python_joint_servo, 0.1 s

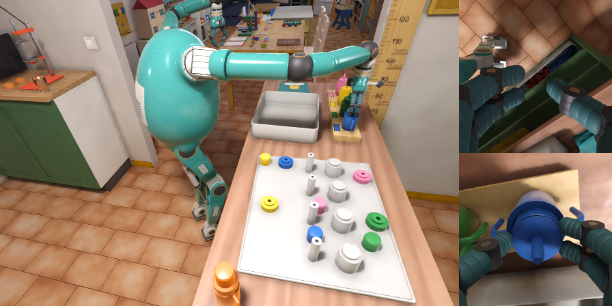R joints 80 64 -62 49 -93 90 -41, 577 -476 949, 1 -1 -100, -74 -67 0, 39, tips 0 -28 145, 12 28 147, -12 28 147. L joints 69 94 -32 123 -68 105 57, 333 329 1097, -1 0 -100, 100 8 -1, 19, tips 0 19 145, 12 -17 147, -12 -17 147. Torso joints 476. Base. Camera -287 -1105 1475, 32 73 -61, 89 -45 -6
right.servo_j([1.396, 1.114, -1.079, 0.850, -1.618, 1.572, -0.709])
right.gripper.move(0.039)
right.move_thumb(0.000, -0.028, 0.145)
right.move_index(0.012, 0.028, 0.147)
right.move_middle(-0.012, 0.028, 0.147)
left.servo_j([1.202, 1.636, -0.555, 2.140, -1.181, 1.826, 0.996])
left.gripper.move(0.019)
left.move_thumb(0.000, 0.019, 0.145)
left.move_index(0.012, -0.017, 0.147)
left.move_middle(-0.012, -0.017, 0.147)
torso.move(0.476)
base.move(0.000, 0.000, 0.000)

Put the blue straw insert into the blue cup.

right.servo_j([1.393, 1.113, -1.080, 0.851, -1.618, 1.569, -0.709])
right.gripper.move(0.044)
right.move_thumb(0.000, -0.031, 0.145)
right.move_index(0.012, 0.031, 0.147)
right.move_middle(-0.012, 0.031, 0.147)
left.servo_j([1.203, 1.636, -0.555, 2.140, -1.181, 1.827, 0.997])
left.gripper.move(0.018)
left.move_middle(-0.012, -0.016, 0.147)
